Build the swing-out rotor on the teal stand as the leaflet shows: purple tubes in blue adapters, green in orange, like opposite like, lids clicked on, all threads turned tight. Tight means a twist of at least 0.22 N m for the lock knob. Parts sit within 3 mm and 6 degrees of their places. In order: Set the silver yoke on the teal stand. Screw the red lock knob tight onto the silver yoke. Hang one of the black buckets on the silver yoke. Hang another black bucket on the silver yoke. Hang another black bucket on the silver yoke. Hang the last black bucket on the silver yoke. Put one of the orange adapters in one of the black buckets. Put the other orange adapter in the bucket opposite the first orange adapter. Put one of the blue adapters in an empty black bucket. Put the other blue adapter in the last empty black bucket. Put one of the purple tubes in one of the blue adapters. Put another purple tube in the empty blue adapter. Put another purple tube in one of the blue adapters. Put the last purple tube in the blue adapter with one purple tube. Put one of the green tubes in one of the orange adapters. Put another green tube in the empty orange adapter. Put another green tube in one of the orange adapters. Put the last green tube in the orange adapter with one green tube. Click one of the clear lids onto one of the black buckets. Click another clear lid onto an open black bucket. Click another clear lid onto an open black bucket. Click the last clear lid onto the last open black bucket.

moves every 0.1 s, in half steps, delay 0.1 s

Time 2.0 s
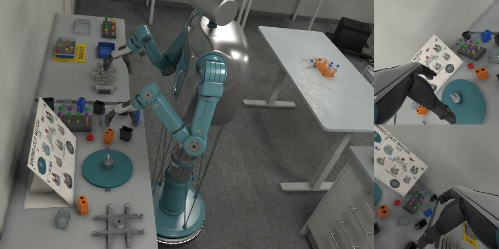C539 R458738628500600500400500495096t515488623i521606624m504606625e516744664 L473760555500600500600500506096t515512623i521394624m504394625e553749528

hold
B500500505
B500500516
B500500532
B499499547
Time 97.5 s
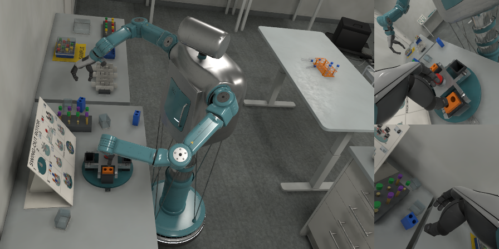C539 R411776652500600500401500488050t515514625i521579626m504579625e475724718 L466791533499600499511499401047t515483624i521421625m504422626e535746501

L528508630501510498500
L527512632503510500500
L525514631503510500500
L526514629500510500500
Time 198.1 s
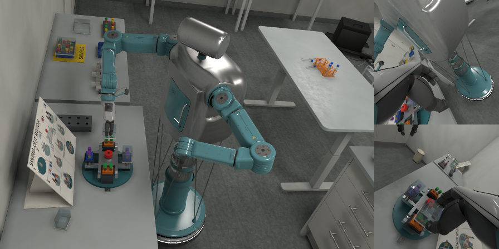C539 R459782567499600500512500401039t515520624i522573625m504574625e447721661 L539776523500600500512500401053t515487624i521419625m504419625e607716483

hold
hold
hold
R499504502
R499512502500498500500
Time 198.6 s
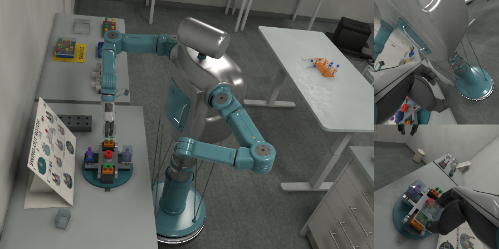C539 R459783567499600500512500401039t515520624i522573625m504574625e447722661 L539776523500600500512500401053t515487624i521419625m504419625e607716483

R497526500
R500538500
R500550500e503520492
R500554500
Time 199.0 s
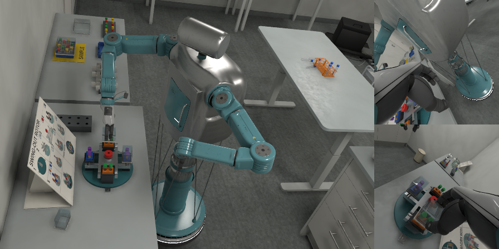C539 R459790567499600500513500401039t515520624i522573625m504574625e448725661 L539776523500600500512500401053t515487624i521419625m504419625e607716483

R500544500
R500530500
R500514500
hold
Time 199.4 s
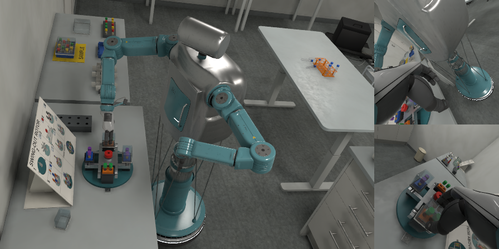C539 R458797567499600500513500401039t515520624i522573625m504574625e448728660 L539776523500600500512500401053t515487624i521419625m504419625e607716483

hold
R500508500
R500516500
R500520500
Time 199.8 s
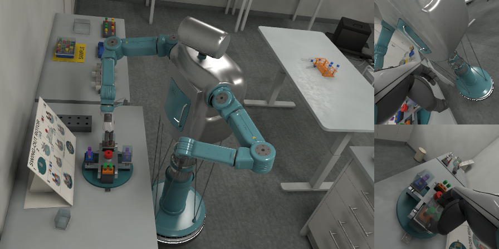C539 R459797567499600500513500401039t515520624i522573625m504574625e448729660 L539776523500600500512500401053t515487624i521419625m504419625e607716483

R500526503501500498500
R500526503
hold
R500524503
hold
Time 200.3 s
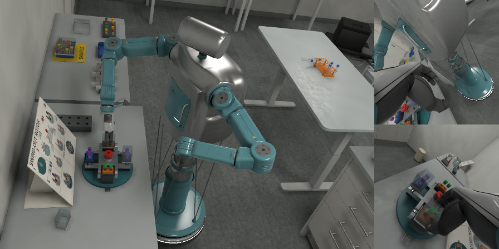C539 R459798567499600499513500401039t515519624i522572625m504573624e449729659 L540776523500600500512500401053t515487624i521419625m504419625e607716483

hold
R500512503t501515497i499491498m500495499
R500502503t500501500i500500501m500499500
R500500503t500499500i500501500m500501500
Rt500499500i500502500m500502500
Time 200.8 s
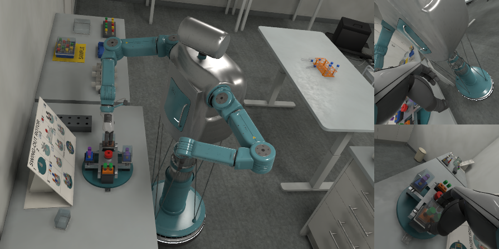C539 R459798567500600500513500401041t515517624i521574625m504574624e448729659 L539776522500600500512500401053t515487624i521419625m504419625e607716483

Rt500499500i500502500m500502500
Rt500498500i500502500m500503500
Rt500496500i500504500m500504500
R498496499i500503500m500502500
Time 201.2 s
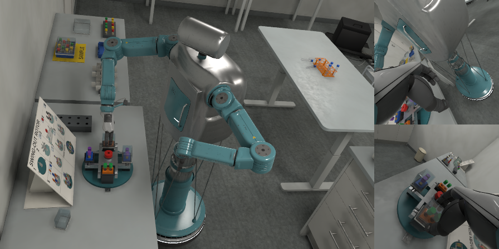C539 R459798567500600500513500401047t515515624i521577625m504577624e448729660 L539776523500600500512500401053t515487624i521419625m504419625e607716483

R500476500i500501500
R500450500t501500500i500501500m500501500
R500426500e492456507
R498412499
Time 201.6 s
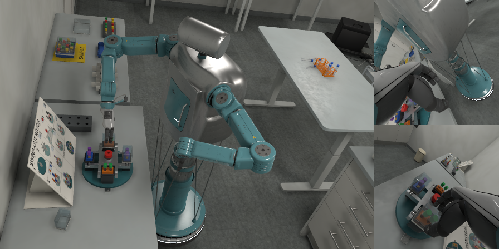C539 R459791567500600500513500401051t515513624i521578625m504579624e448727660 L539776523500600500512500401053t515487624i521419625m504419625e607716483

R500420500m500501501
R502438501
R500466500i500501500
hold
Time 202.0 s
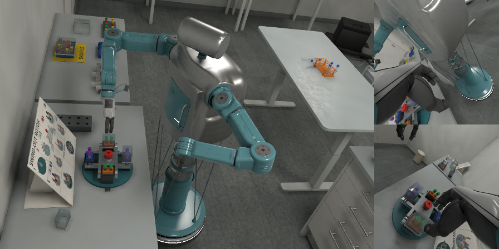C539 R459776567500600500513500401051t515513624i521579625m504580625e447718662 L539776523500600500512500401053t515487624i521419625m504419625e607716483

hold
hold
B502504505
B506514519
B512528537
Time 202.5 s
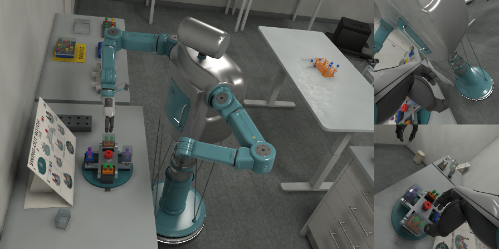C539 R459775567500600500513500401052t515513624i521580625m504580625e447718661 L540776522500600500513500401053t515487624i521419625m504419625e607716483

B517539551
B519543556
B517540553
B513531541
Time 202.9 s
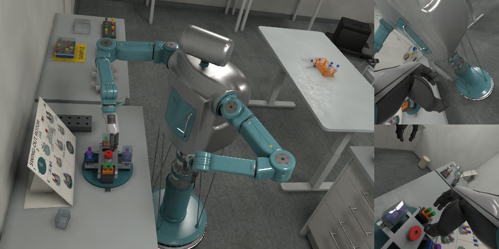C539 R468775536500600500527500404052t515513624i521580625m504580625e443718628 L554776503500600500526500404053t515487624i521419625m504419625e626716474

B507518524
B504508512
B509511518
B518522535
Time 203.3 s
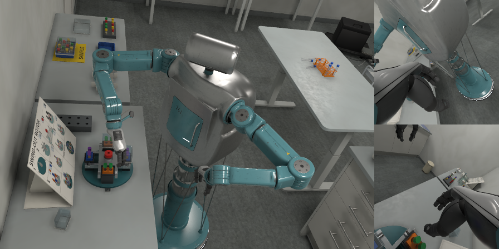C539 R476775518500600501535501406052t515513624i521580625m504580625e443718607 L565776493499600500535500406053t515487624i521419625m504419625e640716470

B525533551
B527538557
B526536553
B520527542
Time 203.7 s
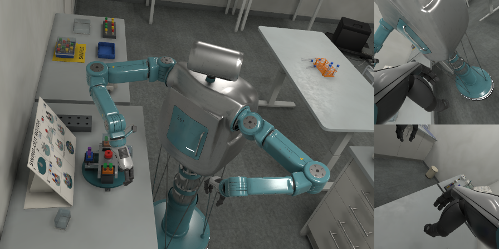C539 R487776490500600500548500412052t515513624i521580625m504580625e442718575 L579776478500600500547500412053t515487624i521419625m504419625e656716466

B511515524
hold
hold
hold
